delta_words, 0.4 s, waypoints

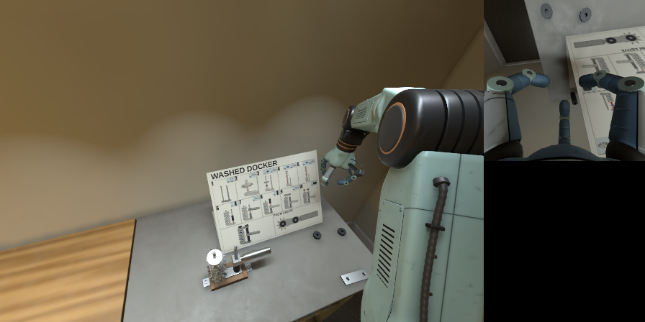R 333 501 496, -7 100 -5, -95 -5 32, 48, tips 0 -32 132, 28 16 132, -27 16 132. Base. Camera 1534, 0 63 78, 100 0 0

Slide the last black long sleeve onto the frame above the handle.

R right 7 down 39 away 86 tipaway 3 ccw 33 tipleft 1 open 1t500499500i499500500m500500500 B499500500
